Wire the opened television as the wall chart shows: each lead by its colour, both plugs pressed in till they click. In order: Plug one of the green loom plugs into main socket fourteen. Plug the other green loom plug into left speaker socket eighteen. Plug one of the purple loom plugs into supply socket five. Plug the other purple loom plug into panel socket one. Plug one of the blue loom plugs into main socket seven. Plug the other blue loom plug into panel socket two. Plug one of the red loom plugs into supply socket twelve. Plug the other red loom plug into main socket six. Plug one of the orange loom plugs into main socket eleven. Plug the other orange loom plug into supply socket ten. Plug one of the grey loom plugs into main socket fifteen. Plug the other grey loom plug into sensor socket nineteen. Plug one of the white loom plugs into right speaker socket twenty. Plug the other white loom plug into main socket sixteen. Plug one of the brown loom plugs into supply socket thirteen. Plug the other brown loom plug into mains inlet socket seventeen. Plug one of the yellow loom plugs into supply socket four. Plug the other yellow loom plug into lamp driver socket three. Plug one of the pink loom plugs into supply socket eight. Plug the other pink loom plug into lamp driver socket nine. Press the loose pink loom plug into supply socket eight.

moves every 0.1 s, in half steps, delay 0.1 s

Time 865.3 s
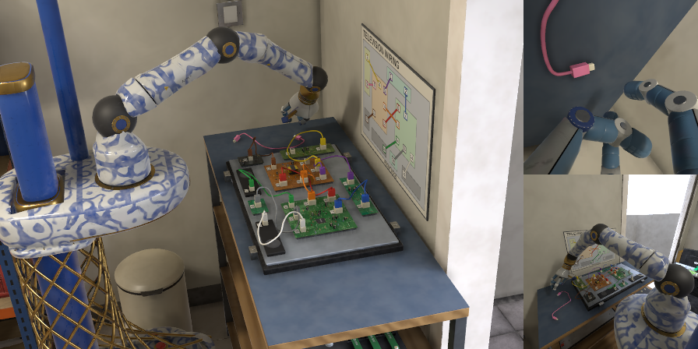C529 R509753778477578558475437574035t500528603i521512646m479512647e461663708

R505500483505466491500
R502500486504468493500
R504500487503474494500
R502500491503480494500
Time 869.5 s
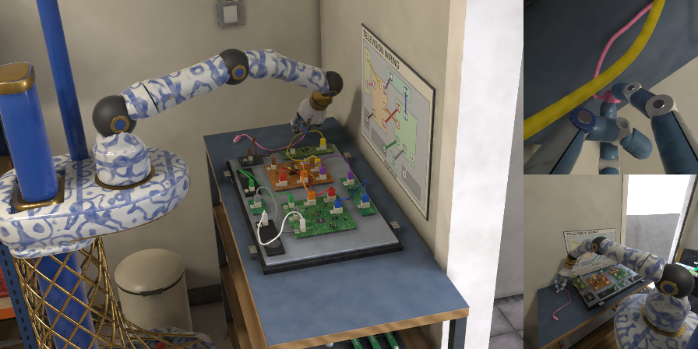C529 R512757773466579551444440556018t500528602i512502649m490503648e466677707

hold
hold
Rt500500501
hold
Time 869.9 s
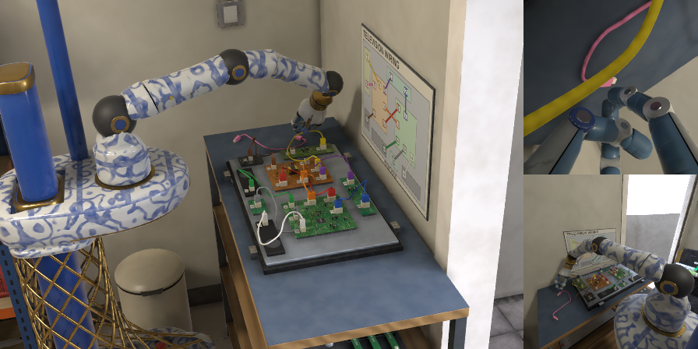C529 R512757773466579551444440556011t500528602i506501647m495502646e466677707

hold
hold
Rt500500498
Ri506506500m491506501
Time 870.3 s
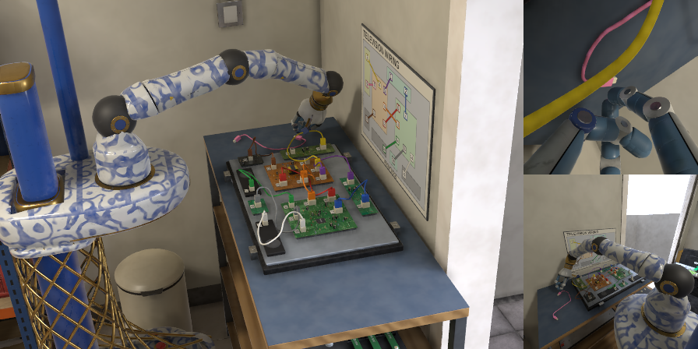C529 R512757773466579551444440556011t500528602i506501647m495502646e466677707

Ri507507500m492505500
Ri507506500m492505500
Ri508505499m490506500
Rt500500501i510506500m490506501
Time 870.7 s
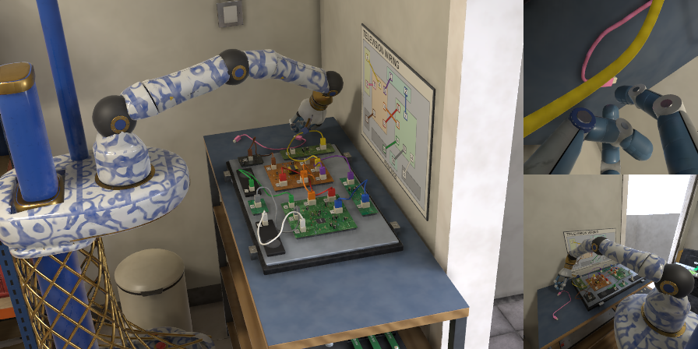C529 R512757773466579551444440556024t500528601i513508646m486508646e466677707

hold
Rt500500502
Rt500500501
hold
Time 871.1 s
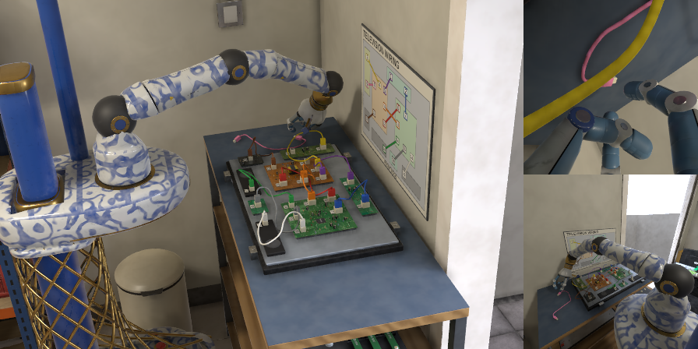C529 R512757773466579551444440556036t500528602i521512646m479512646e466677707

hold
R497494500
R496490499e494486503
R493484499e493480505
R493480499e494478503
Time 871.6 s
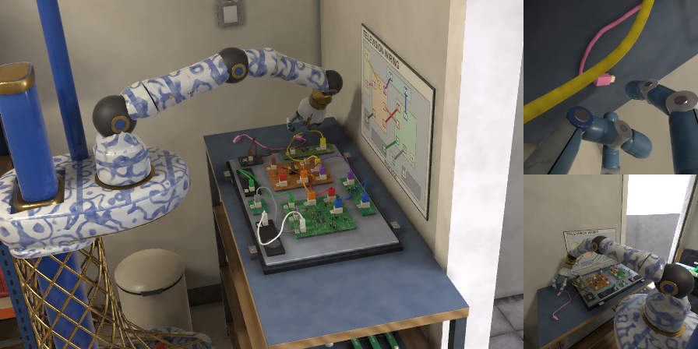C529 R511756773466579551444440556036t500528602i522513646m478513647e465674708

R496482499
R496488499
R497494500
hold
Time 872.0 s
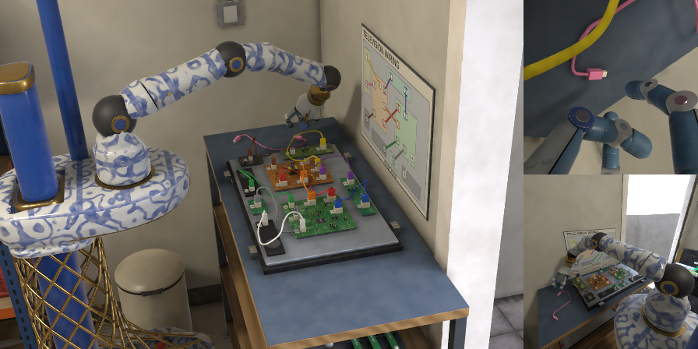C529 R510753773466579551444440556036t500528602i522513646m478513647e465671708

hold
Ri493496500m497502500
hold
hold
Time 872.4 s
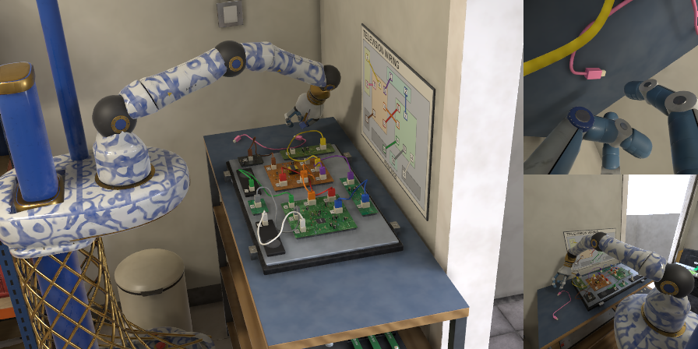C529 R510753773466579551444440556035t500528602i518510647m477514647e465672708

hold
hold
hold
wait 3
R501516499497504503500
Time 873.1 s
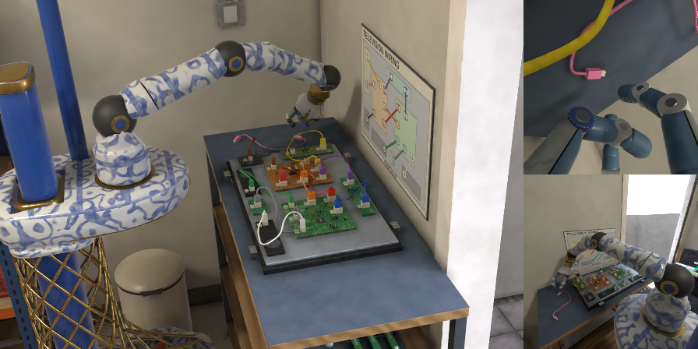C529 R510753773466579551444440556033t500528602i515509646m475514647e465672708

R503534497495510509500
R506544497493512510500
R506546497493512507500
R503536500496508504500
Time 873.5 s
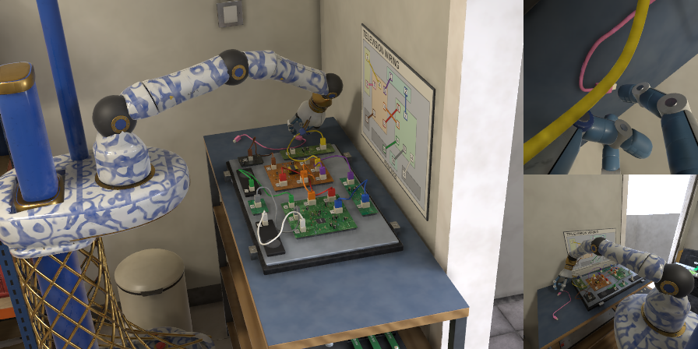C529 R511760772464579550451439562033t500528602i515509646m475514647e466678708

R501524501
R506512503
R509504505
R507500507
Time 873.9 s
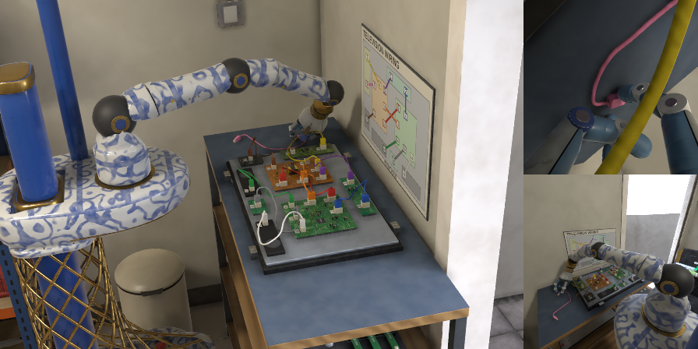C529 R512765773464579550454439564033t500528602i515509646m475514647e467684709

R506500505
hold
hold
R500500500
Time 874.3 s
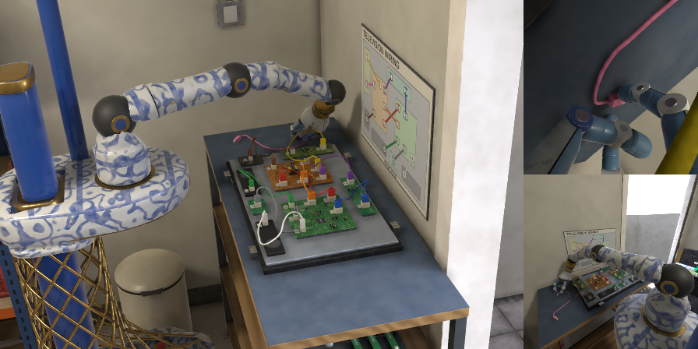C529 R513765774465579550454439564033t500528602i515509646m475514647e467687709

hold
hold
hold
R494498500 B503500500
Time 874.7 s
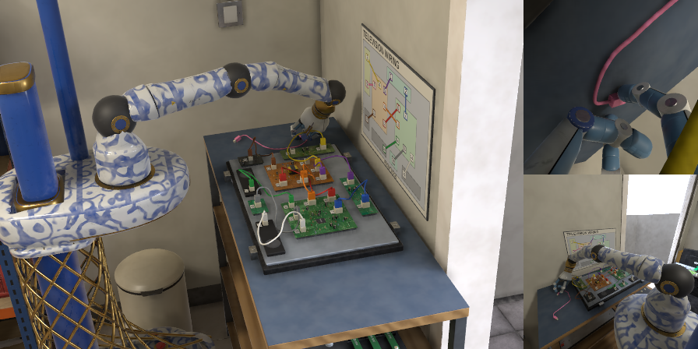C529 R513765774465579550454439564033t500528602i515509646m475514647e467687709

R489500498 B506500500
R489500498 B507499500
R489498498 B506499500
hold
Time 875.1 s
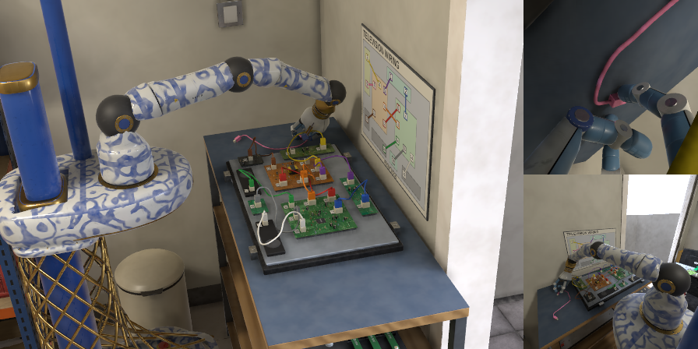C529 R514765774465579550454439564033t500528602i515509646m475514647e469683709

hold
hold
hold
hold
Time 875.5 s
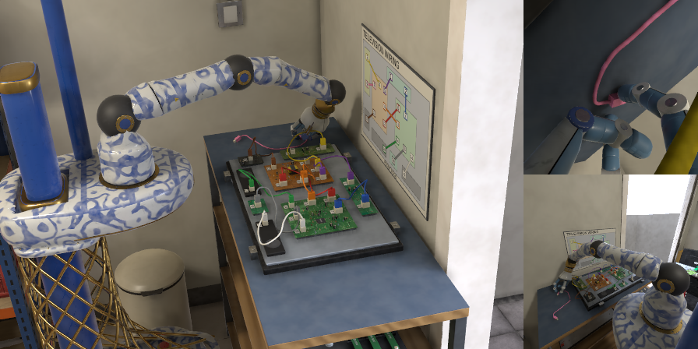C529 R514765774465579550454439564033t500528602i515509646m475514647e469682709

hold
hold
hold
R501500501498492496500
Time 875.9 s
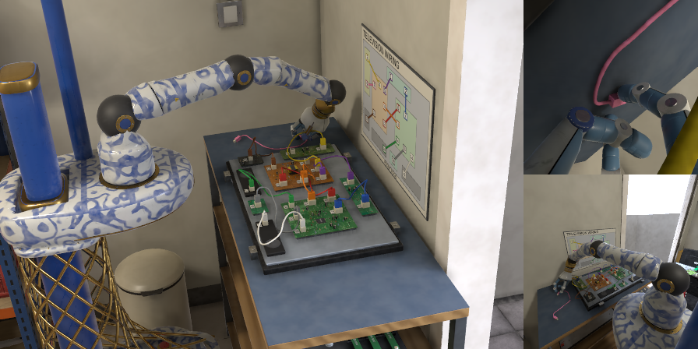C529 R513765774465579550454439564033t500528602i515509646m475514647e469682709

R503500503498482493500
R503500506500480492500
R503502503500482492500
R501500501500488494500
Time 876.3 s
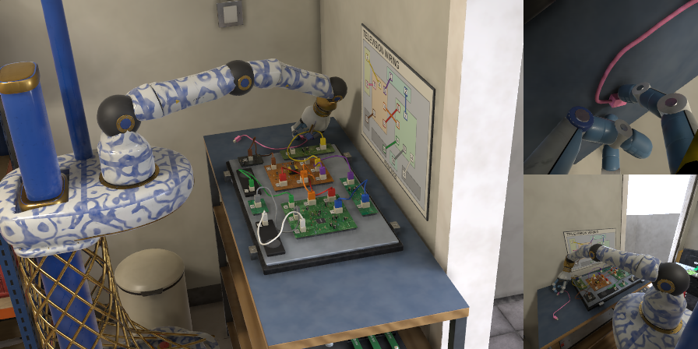C529 R514765774463582544441443557034t500528602i515509647m475514647e469688711

R501500501499496499500i500499500
Ri501498500
R500500500i501497500
Ri501496500
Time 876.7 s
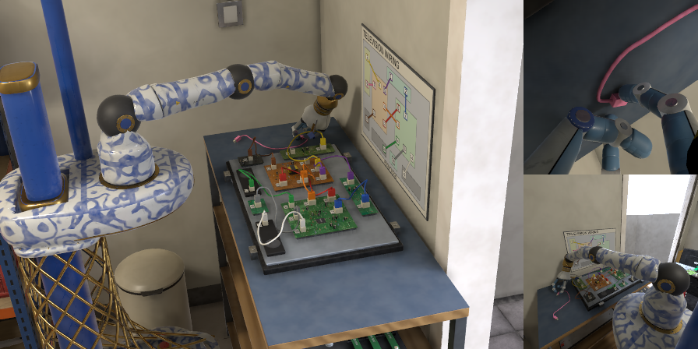C529 R514765774463582543440443557034t500528602i515509647m475514647e469690711

hold
Ri501496500
R501504499i501495499
hold
R503504500i500495499
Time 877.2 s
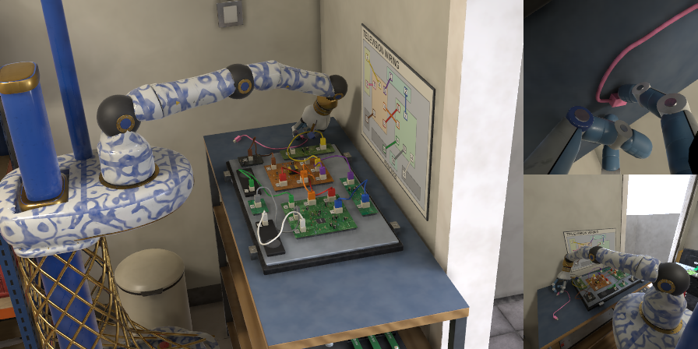C529 R514765774463582543440443557034t500528602i515509647m475514647e469690711

Ri500494499
R501504499
Ri499493499
Ri501496499m508495500
Ri493494500m508495502
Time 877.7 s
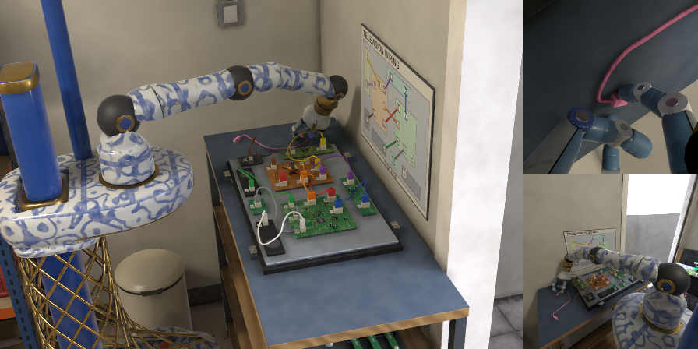C529 R514765774462582543440443557034t500528602i515510647m475514647e469691711

Rm508495501
Rm509495500
Rm511494498
Rm511494497
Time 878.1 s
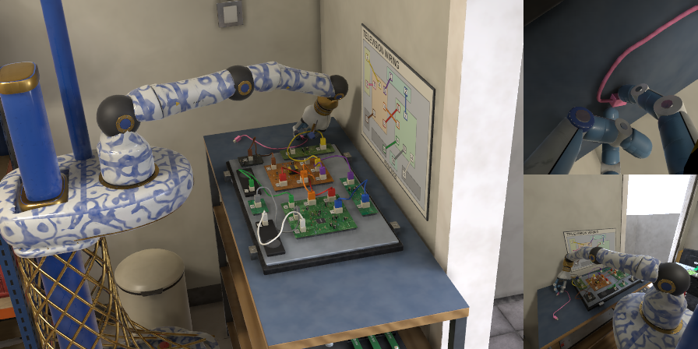C529 R514765774462582543440443557025t500528602i513510649m485509648e469690711

Rm512493496
Rm512493495
Rm513494495
Ri494494498m515494494
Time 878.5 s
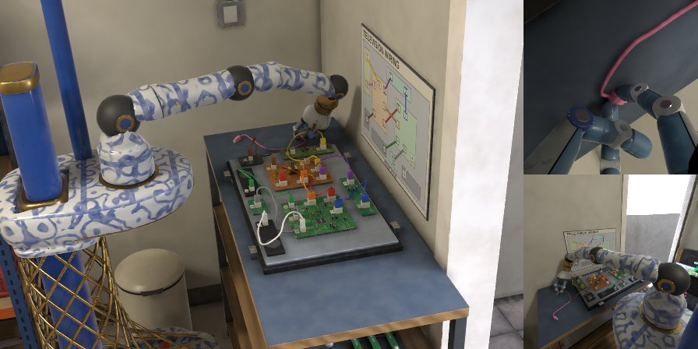C529 R514765774462582543440443556021t500528602i514509649m491504647e469690711

Rm516494492
Rm518494489
Rm517495490
Rm516497490
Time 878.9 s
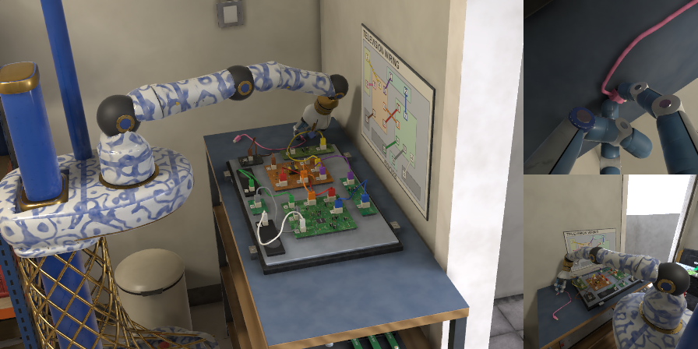C529 R515765774463582543440443556019t500528602i515508650m493503647e469690711

Rm515499491
Rm515500491
Rt500500498m515502491
Rm515503491
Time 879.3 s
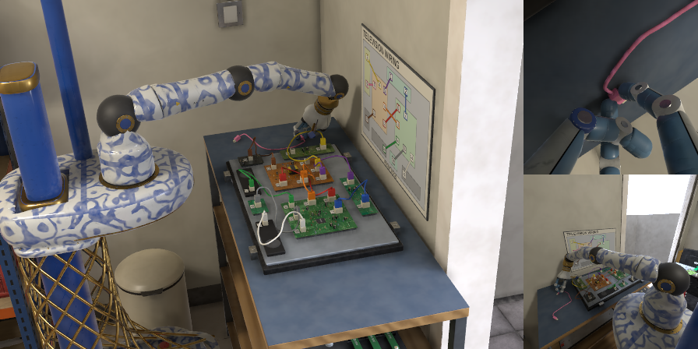C529 R515765774462582543440443556019t500528602i515509650m494502646e469691711

Rm516503491
Rm517504492
Rm519504491
Rt500500501m520503492
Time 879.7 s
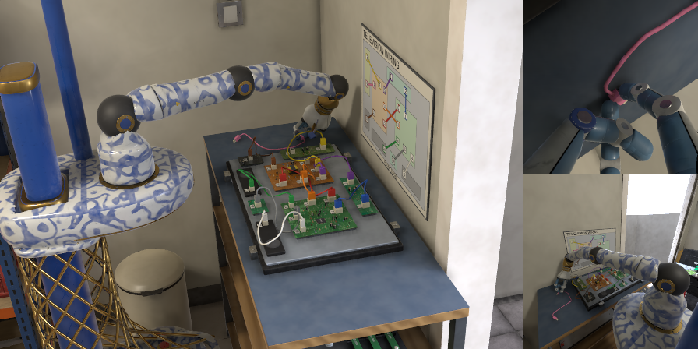C529 R515765774462582543440443557020t500528600i515510650m493504645e469691711

Rt500500502m519503493
R497506500
R497504500m519500491
R497502500m518499490
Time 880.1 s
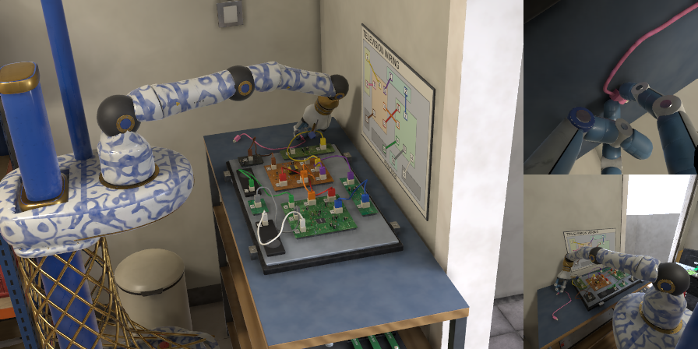C529 R515765774463582543440443557021t500528602i517510650m495505647e469690711

Rt500500499m517497490
hold
hold
Ri494499496m494504500
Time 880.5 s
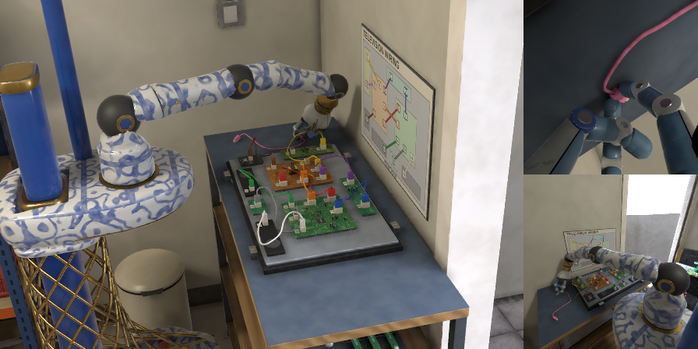C529 R515764774463582543440443557021t500528601i518509651m496505646e469690711

Rm492505500
hold
Rt500500501m492506499
Ri496499498m496504500
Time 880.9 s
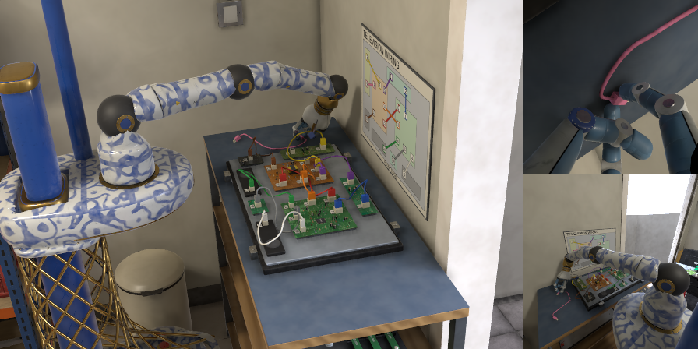C529 R514765774463582543440443557024t500528601i515509648m488509646e469690711

Ri496499498m500502500
Ri497500498m504498501
Rm506496500
Ri498500498m508494500
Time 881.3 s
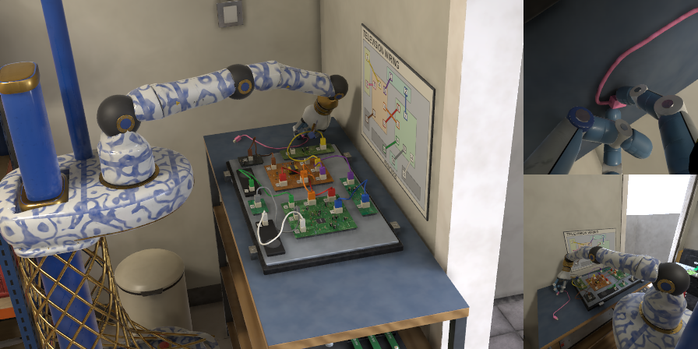C529 R515765774463582543440443557025t500528602i512508646m486511646e469690711

Ri497499498m508494500
Ri496499497m509494499
R500500500m512494496
Ri495499497m514495493
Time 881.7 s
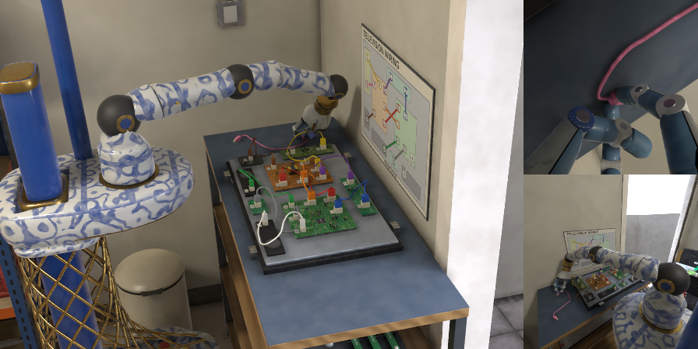C529 R515765774463582543440443557022t500528602i512508646m489507649e469689711

Ri490494498m514493492
Ri492495500m514492491
Rm515491490
Rm517491489
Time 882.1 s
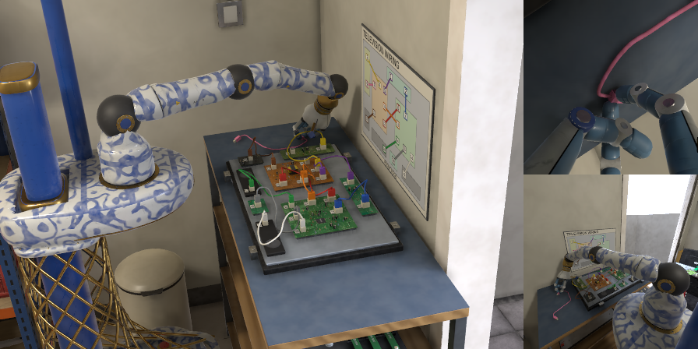C529 R515764774463582543440443556020t500528602i513507647m491505648e469690711

Rt500500499m518493489
Rm519495489
Rm519496488
hold
